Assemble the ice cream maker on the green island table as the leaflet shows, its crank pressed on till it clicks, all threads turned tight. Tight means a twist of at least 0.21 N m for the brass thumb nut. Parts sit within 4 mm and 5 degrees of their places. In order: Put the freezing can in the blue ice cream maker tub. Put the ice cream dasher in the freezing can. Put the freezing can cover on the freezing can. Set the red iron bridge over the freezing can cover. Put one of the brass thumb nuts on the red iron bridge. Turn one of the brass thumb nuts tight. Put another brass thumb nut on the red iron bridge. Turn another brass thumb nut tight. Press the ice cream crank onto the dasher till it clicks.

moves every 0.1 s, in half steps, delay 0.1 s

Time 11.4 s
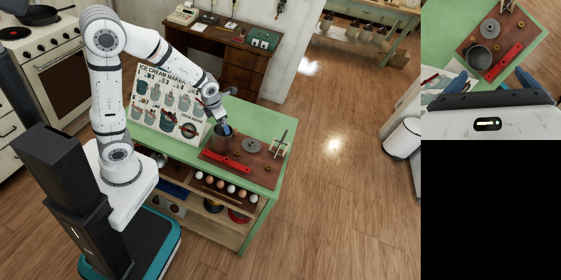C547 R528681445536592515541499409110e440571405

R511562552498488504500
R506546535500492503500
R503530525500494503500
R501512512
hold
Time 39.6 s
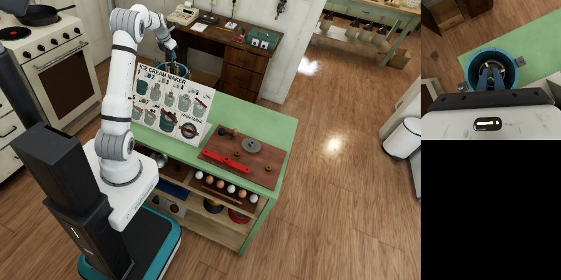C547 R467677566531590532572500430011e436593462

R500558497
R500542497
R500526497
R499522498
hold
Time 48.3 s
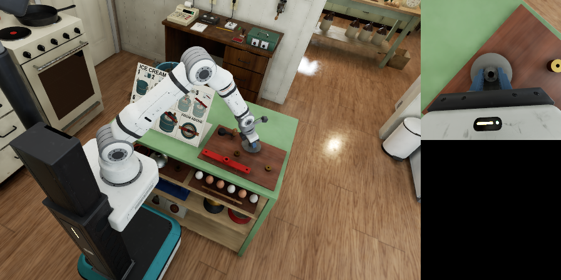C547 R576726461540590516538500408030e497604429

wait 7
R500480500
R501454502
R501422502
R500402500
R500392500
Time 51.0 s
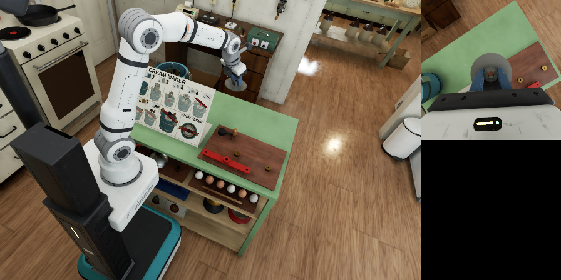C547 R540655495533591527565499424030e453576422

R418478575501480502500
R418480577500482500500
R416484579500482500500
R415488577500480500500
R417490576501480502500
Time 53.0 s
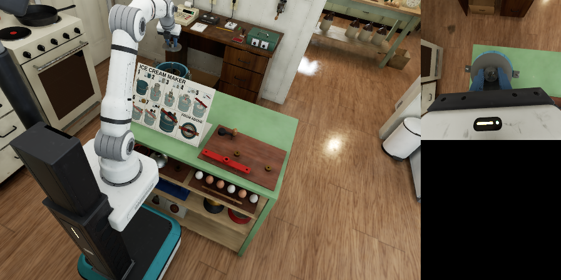C547 R465658566510590542598499478030e439586453

hold
R500498500500500500500
hold
hold
hold
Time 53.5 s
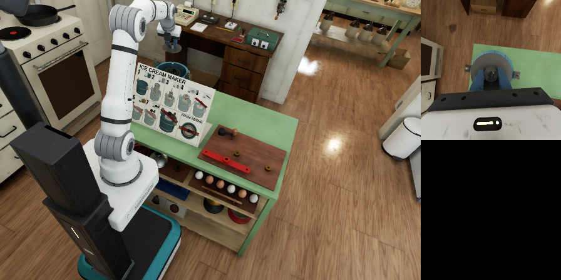C547 R464658566510590542598499479030e439586453

R500518497
R500540497
R500562497
R500570497
R499564496
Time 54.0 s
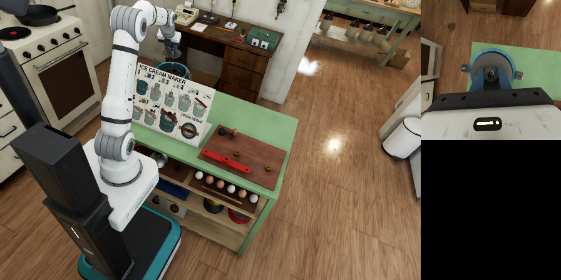C547 R465670565510590542598499479030e440588455

R499548496
R500534497
R500524497
R499520498
R499524498
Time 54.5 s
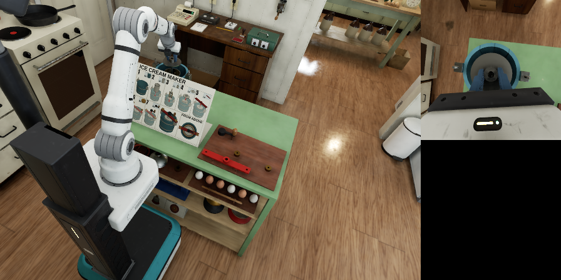C547 R465679565510590542598499479030e440590458

R500538500
R501550502
R501550502
R500542500
R500532500
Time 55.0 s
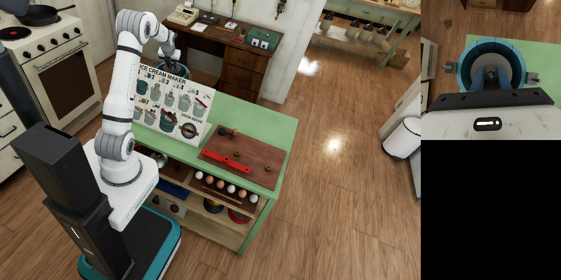C547 R465691565510590542598500479030e441593462

R500524500
R499520498
R499516498
R500510500
R502502499
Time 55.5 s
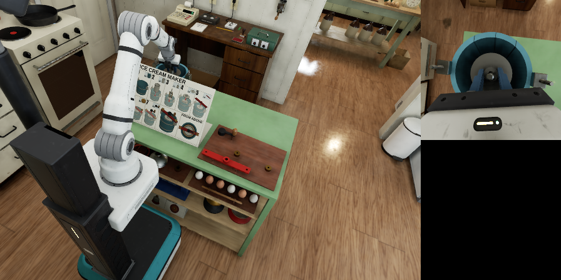C547 R465696566510590542598500479030e442595464

hold
hold
R502502499500500500525
hold
hold
hold
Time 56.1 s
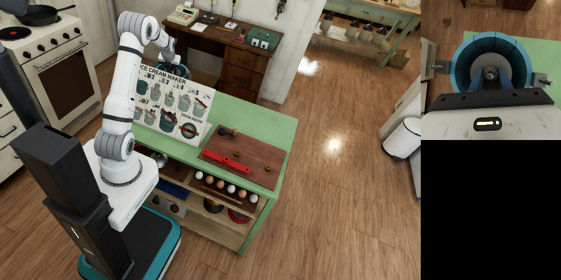C547 R465696565509590542598500479039e442595464

hold
hold
hold
hold
R498476501
R498452501
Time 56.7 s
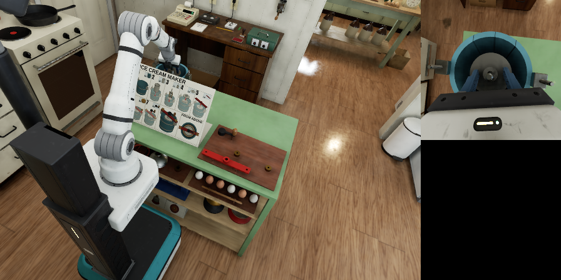C547 R465695566510590542598500479055e442594463

R500422500
R500406497
R506394491498504501500
R513394478500508503500
R525402459501516504500
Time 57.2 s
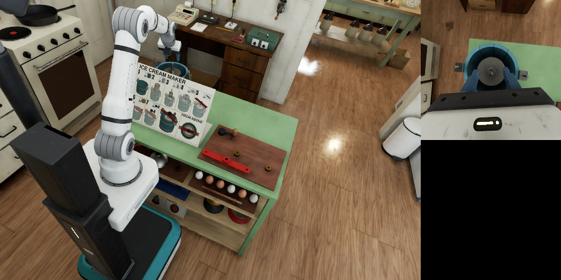C547 R465673564510590542597500477055e440589457

R536416441499522506500
R546436424498528507500
R553458414499532508500
R559474407502536509500
R559484402502536509500
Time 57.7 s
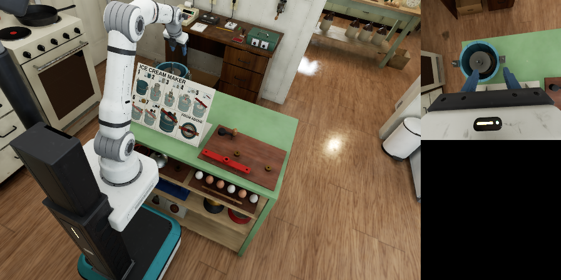C547 R476656546514591539589506455055e440580440

R559490402499536508500
R558492403497536510500
R558496403497536510500
R558498400500536510500
R558500400500536510500
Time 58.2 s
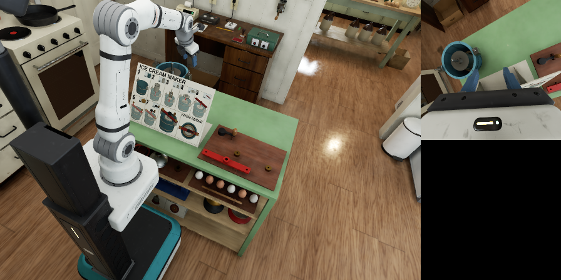C547 R493654517518592534567514427055e439573420

R558502400498534511503
R558506403497534510500
R559510402495534511500
R557512401495534511500
R557516401497534512500
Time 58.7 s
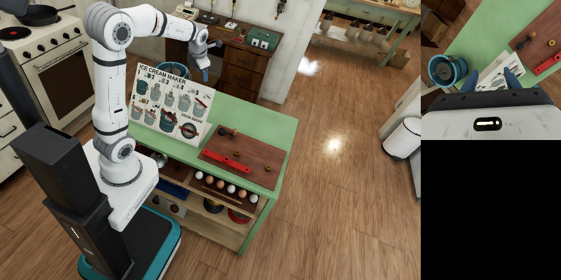C547 R506656494518594528542518411058e438571412

R557516401495534511500
R557520401494532512500
R556522404494532512500
R556526404494532512500
R555528403492532513500
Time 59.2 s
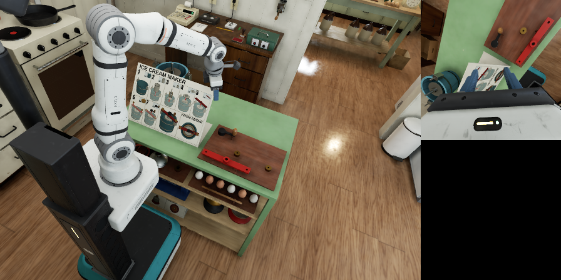C547 R520661468515597520512518402058e440571408

R553532404489532513500
R553540407489532513500
R551550411491530512500
R547564419490528510500
R541576428489528508500
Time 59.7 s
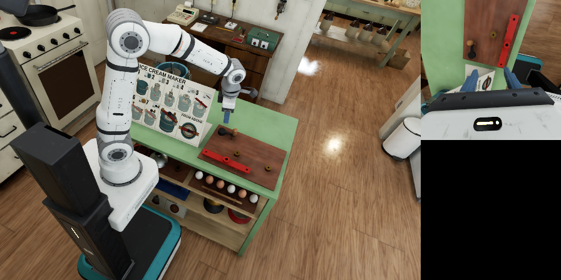C547 R534673441506599509480510403058e453574409

R532590442490526507500
R522600456492522506500
R513608473494518505500
R507610485494514505500
R502602493494510502500
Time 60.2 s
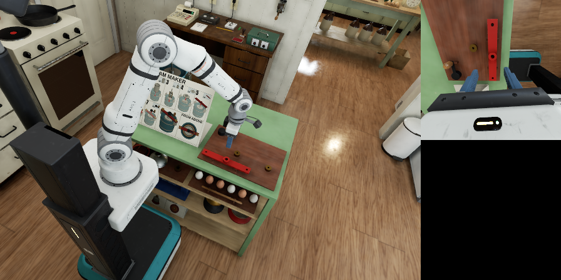C547 R540699431501600502461502408058e471581412

R498590497496508501500
R497566500498506501500
R500542500500504500500
R500520500
hold
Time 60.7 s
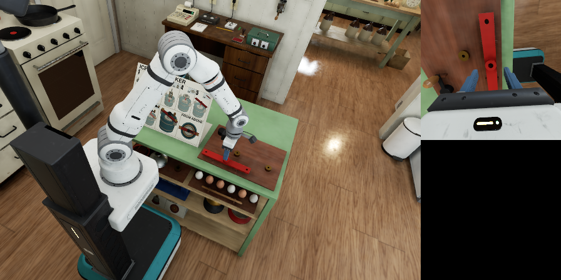C547 R540715431500600500457500410058e481586415

hold
hold
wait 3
R500520500
R502542499500500500496
R502552499
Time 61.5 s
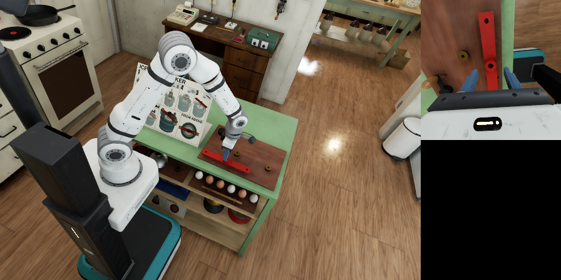C547 R540716431501600500457500410058e482587415

R500546500500500500494
R498538501
R500530500
R500518500
hold
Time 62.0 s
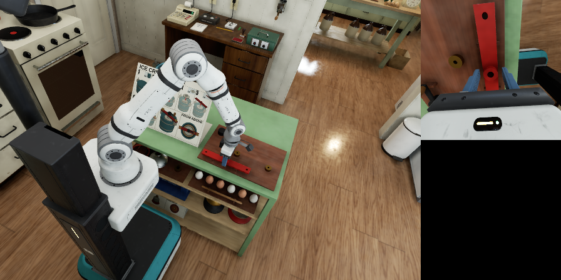C547 R540727431500600500457500410050e489593417

hold
R500498500500500500460
R500498500500500500460
R500498500500500500460
R500500500
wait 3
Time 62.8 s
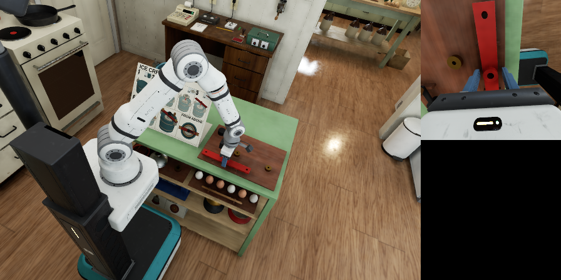C547 R540728431500600500457500410050e490593417

R500500500500500500460
R500500500500500500463
hold
hold
hold
R500478500
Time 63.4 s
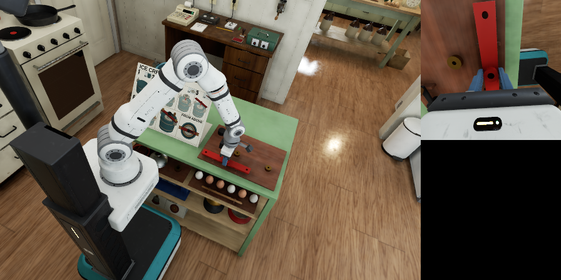C547 R540728431500600500457500410034e490593417

R500452500
R503420500
R502398499
R501386502
R500384503500498500500
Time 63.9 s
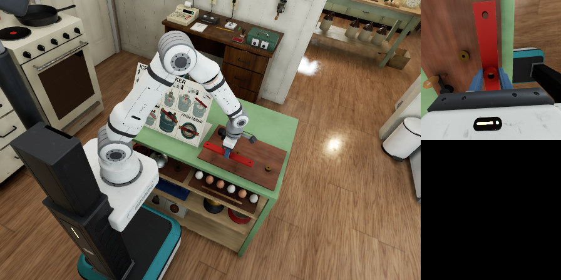C547 R540711431500600500457500410034e481587415

R497384510500494500500
R492386516500490500500
R484390529500482500500
R478398541500472500500
R470408557500462500500
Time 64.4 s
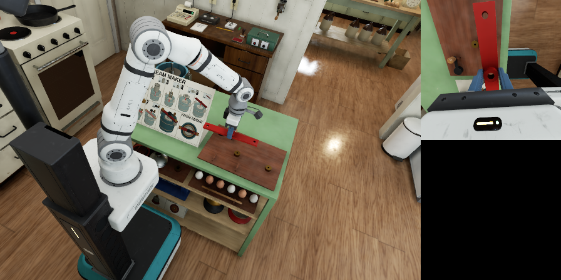C547 R537682435500600500466500406034e463577411

R462416567500454500500
R455430578500448500500
R451442585500442500500
R447456591500438500500
R447462593501436502500
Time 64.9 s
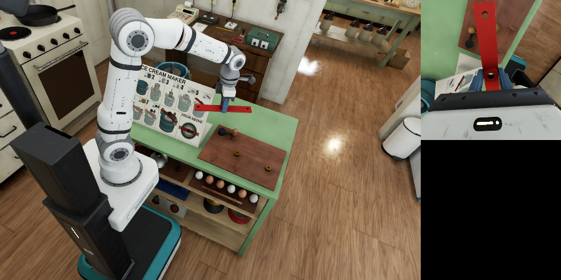C547 R525663457501600499517499401034e450574413

R445468595501436502500
R445470597501436502500
R443474599500436500500
R443478599500436500500
R443480599501438502500
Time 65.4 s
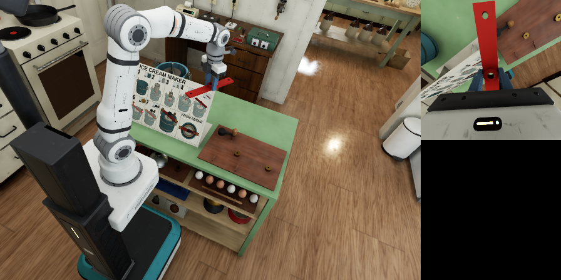C547 R511656482501600499569499427034e448574420

R443482599501438502500
R443486599503438500500
R443488599503438500500
R442492597501440502500
R443494599500440500500
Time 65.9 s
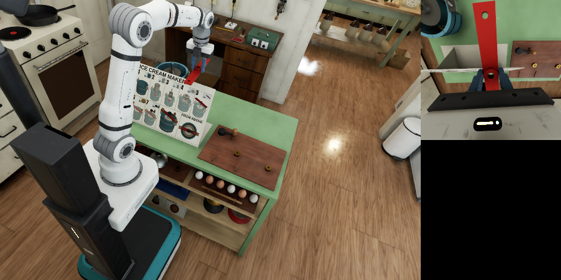C547 R496653508500600499597500475034e448578431

R442498600500440500500
R442498600503442500500
R442502597503442500500
R444504596503442500500
R442508597500444500500
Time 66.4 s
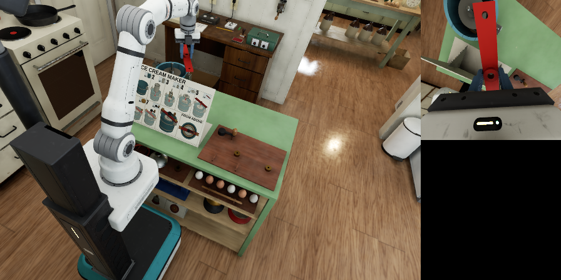C547 R482653534501600500596499528034e447585449

R443510599500444500500
R444514596500442500500
R446520592503442500500
R451540583503442500500
R460564567501442502500
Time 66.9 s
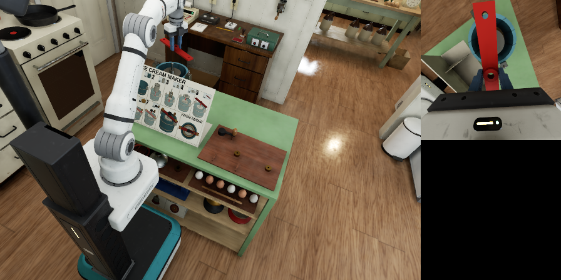C547 R468659558501600500568499573034e444600469

R475580543500450500500
R490582520500462500500
R497562502502476499500
R500540497503486500500
R500514497
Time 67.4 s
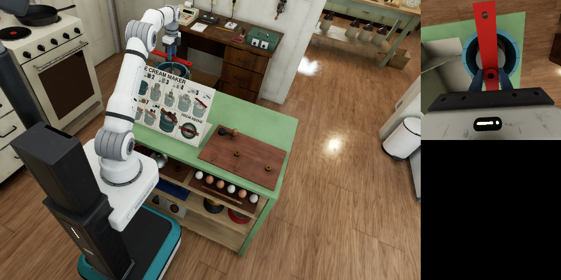C547 R464677565501600500542499591034e444606475

R502502499500498500500
hold
R499496498
hold
hold
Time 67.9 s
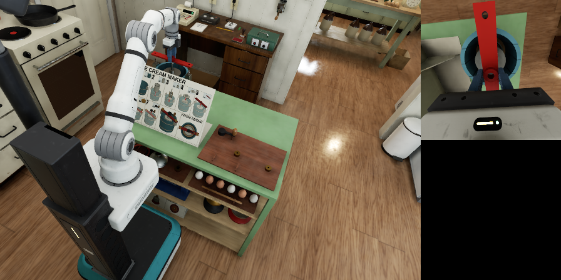C547 R464678565501600500541499591034e444607475

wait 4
R500494497
hold
hold
hold
R500510497
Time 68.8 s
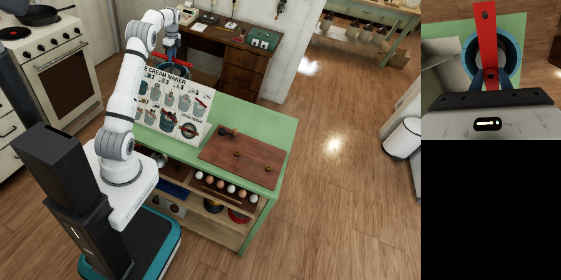C547 R464678564501600500541499591034e444606475

R500522497
R500526497
R500520500
R499516498
R499514498
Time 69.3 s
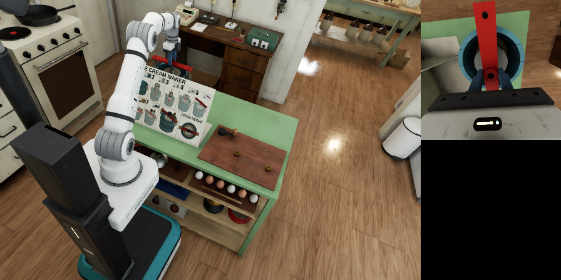C547 R464684564501600500541499591034e444607476

R499518498
R500524497
R499526498500500500500
R499522498
R500510497
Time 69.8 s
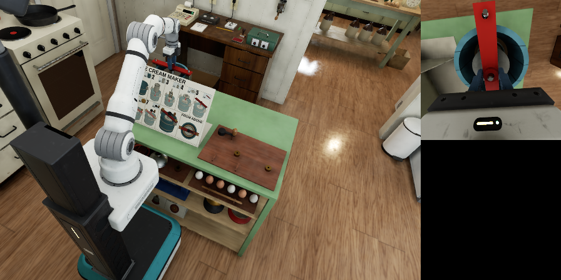C547 R464690564501600500542499591034e444608476

hold
hold
R500500497500500500524
hold
hold
R500500500
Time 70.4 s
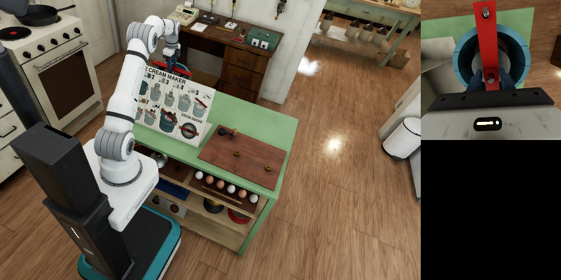C547 R464691564501600501542499591044e444609477

hold
hold
hold
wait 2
R500476500
R500450500
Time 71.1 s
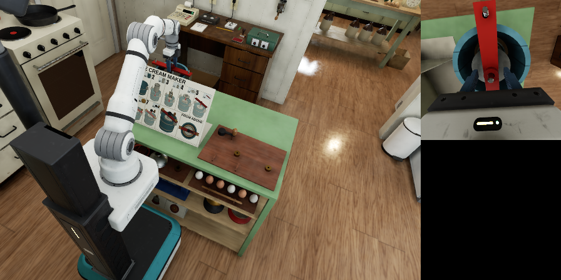C547 R464691564501600500542499591058e444609477

R502420499
R504404492502500499500
R515398477503502498500
R527404455506504495500
R540422433510504493500
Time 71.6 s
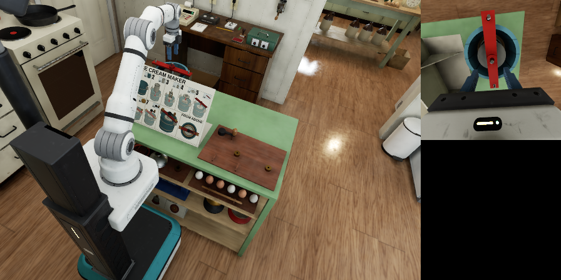C547 R466669561502600502543497590058e444602471

R550444419511504492497
R554464408511506492500
R557478406511506492500
R558484403513506491497
R559488402513506491500
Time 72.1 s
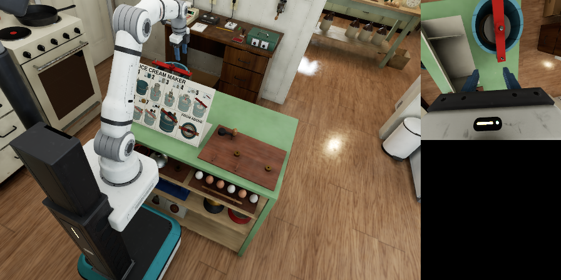C547 R480658538510599513546484587053e444584448

R561490403511504492500
R562492405508506494500
R563496407506506495500
R566498407505506496500
R569502408503506498497
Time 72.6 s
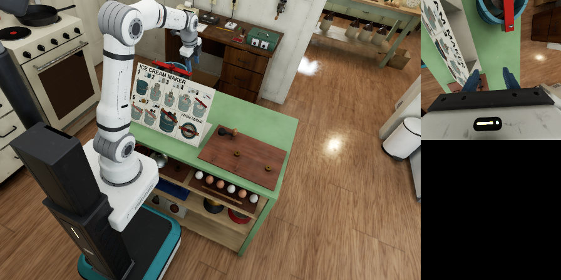C547 R497656511517596522549473583053e442574422

R570506409503506498500
R570508409502504499500
R571512411500506503500
R573516414498506504500
R576520414495506504500
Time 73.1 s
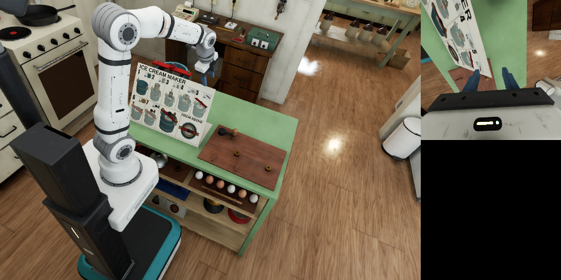C547 R515659487517596522553472580050e443572414

R576522414494506505500
R576524417494506505500
R578528420492504506500
R578532420489504508500
R578538423487506509500
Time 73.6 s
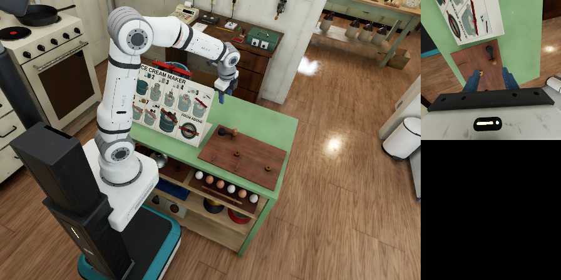C547 R533665467513598517558479579050e450574414

R574548426487506509500
R568562433489504508500
R561576441490504507500
R547590453489504505500
R533600464491504504500
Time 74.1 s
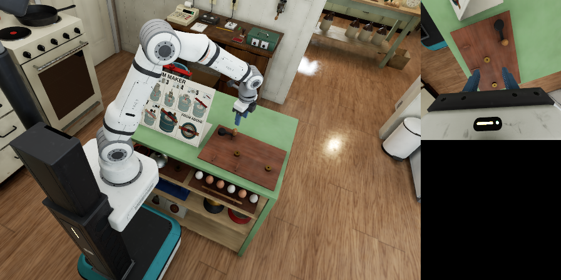C547 R551681449505600507562492578050e469580416

R519608479492504503500
R509610486494502505500
R501606494495502504500
R499594498
R497568500497500500500
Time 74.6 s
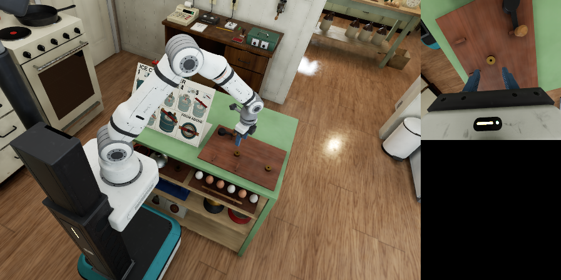C547 R555709445500600501565499576050e485591420

R499544498
R500520500
R500506500500502500500
hold
hold
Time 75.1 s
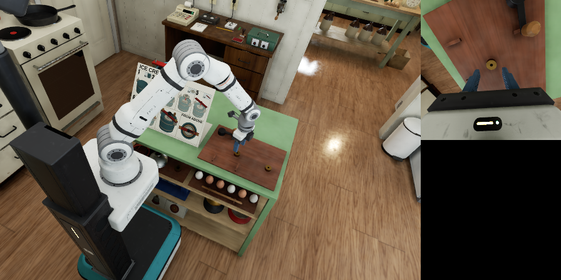C547 R555717445500600500565500576050e491596422

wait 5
R500500500
hold
hold
R501520502
R501540502500500500496
R501550502
R500546500500498500492
R500538500
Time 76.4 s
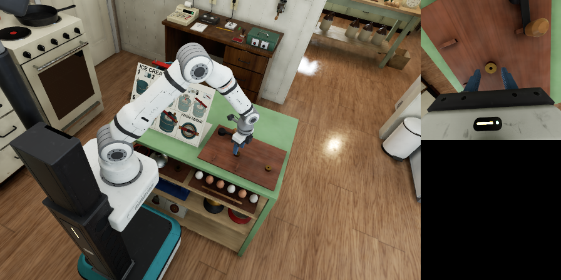C547 R555725445500600500565500576043e495600424

R500530500500500500500
R500516500
hold
hold
R500500500500500500460
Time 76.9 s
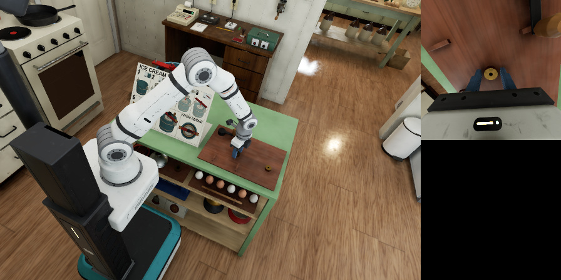C547 R555730445500600500564500576042e497602425

R500500500500500500460
R500500500500500500460
R500500500500500500460
hold
hold
hold
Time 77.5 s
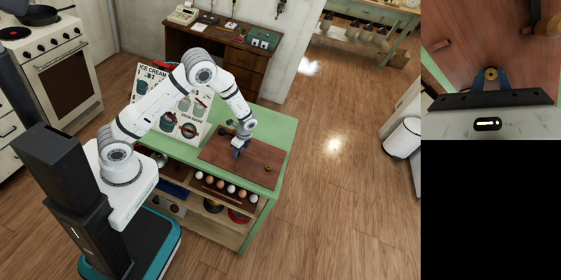C547 R555730445500600500564500576028e497602425

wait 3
R500478500
R500454500
R500424500
R500408500
R501394502
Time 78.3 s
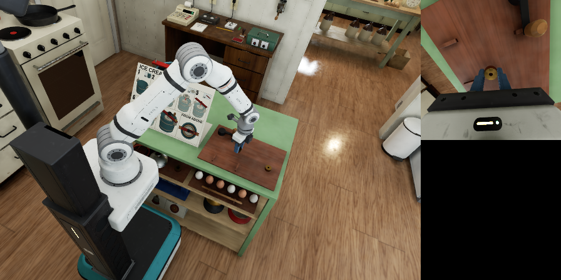C547 R555716445501600500565500576028e490595423

R500390500
R503388500
R501390502
R499390506500498500500
R494392509502496499500
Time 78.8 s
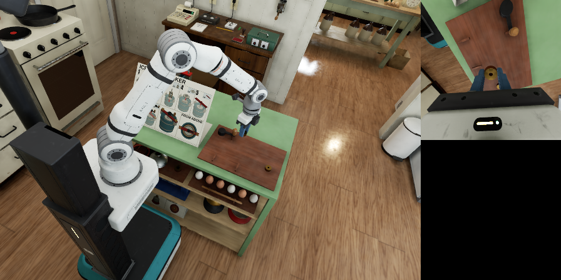C547 R555690445501600500565500576028e480587419

R488394521503490498500
R482400536505484496500
R470410554505478494500
R462424567508472491500
R454442579509468488500
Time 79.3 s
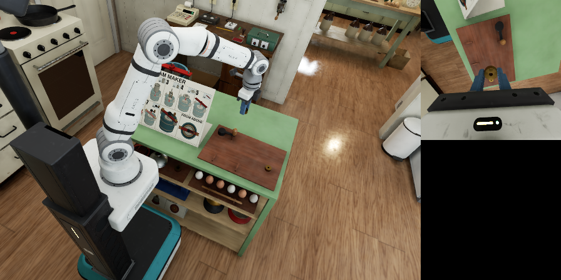C547 R550664455505600503554495584028e468580417

R449458587509464488500
R445474595508462487500
R444484596509460486500
R444492596507460485500
R443498594505460486500
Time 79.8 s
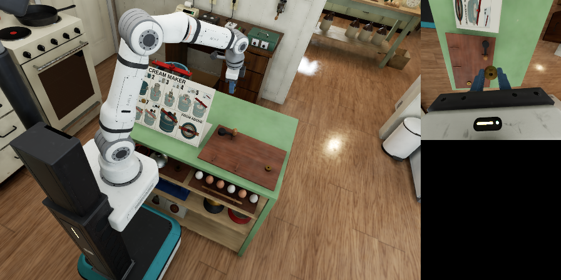C547 R535656481515598514517483597028e454576419

R443504594503460488500
R443508594500462490500
R441514593496462491500
R441518593494462492500
R440524591492462496500
